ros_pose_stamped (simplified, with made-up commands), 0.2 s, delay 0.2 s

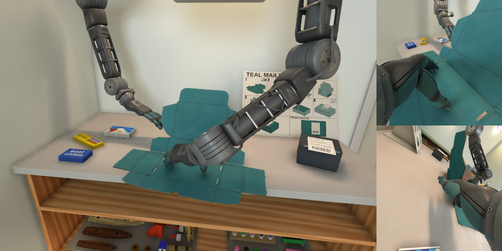R -68 -267 38, 6 17 -98, 33 93 18, 29, tips 56 104 75, 26 142 99, 5 153 102, -18 144 97. L 149 -61 21, -52 9 -85, 32 94 -10, 96, tips 15 9 123, 21 -104 124, 4 -105 125, -12 -104 122. Base. Camera 738 14 387, -92 -12 -36, -14 99 2
right_pose: {position: {x: -0.0682, y: -0.2670, z: 0.0383}, orientation: {x: 0.171, y: 0.981, z: 0.087, w: 0.017}}
right_gripper: {position: 0.0290}
right_thumb: {thumb_x: 0.0556, thumb_y: 0.1036, thumb_z: 0.0745}
right_index: {index_x: 0.0263, index_y: 0.1417, index_z: 0.0995}
right_middle: {middle_x: 0.0046, middle_y: 0.1534, middle_z: 0.1020}
right_ring: {ring_x: -0.0175, ring_y: 0.1445, ring_z: 0.0971}
left_pose: {position: {x: 0.1492, y: -0.0609, z: 0.0211}, orientation: {x: -0.168, y: -0.947, z: 0.003, w: 0.273}}
left_gripper: {position: 0.0960}
left_thumb: {thumb_x: 0.0150, thumb_y: 0.0086, thumb_z: 0.1228}
left_index: {index_x: 0.0211, index_y: -0.1043, index_z: 0.1245}
left_middle: {middle_x: 0.0038, middle_y: -0.1048, middle_z: 0.1254}
left_ring: {ring_x: -0.0121, ring_y: -0.1039, ring_z: 0.1216}
base: {forward: 0.0000, left: 0.0000, turn_left: 0.000}

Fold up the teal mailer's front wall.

right_pose: {position: {x: -0.0686, y: -0.2670, z: 0.0383}, orientation: {x: 0.171, y: 0.981, z: 0.087, w: 0.016}}
right_gripper: {position: 0.0513}
right_thumb: {thumb_x: 0.0321, thumb_y: -0.0010, thumb_z: 0.1259}
right_index: {index_x: 0.0149, index_y: 0.1113, index_z: 0.1220}
right_middle: {middle_x: 0.0057, middle_y: 0.0433, middle_z: 0.0784}
right_ring: {ring_x: -0.0102, ring_y: 0.0402, ring_z: 0.0767}
left_pose: {position: {x: 0.1469, y: -0.0570, z: 0.0133}, orientation: {x: -0.165, y: -0.947, z: -0.007, w: 0.276}}
left_gripper: {position: 0.0949}
left_thumb: {thumb_x: 0.0114, thumb_y: 0.0057, thumb_z: 0.1230}
left_index: {index_x: 0.0211, index_y: -0.1047, index_z: 0.1252}
left_middle: {middle_x: 0.0036, middle_y: -0.1040, middle_z: 0.1259}
left_ring: {ring_x: -0.0181, ring_y: -0.0989, ring_z: 0.1236}
base: {forward: 0.0000, left: -0.0001, turn_left: 0.000}
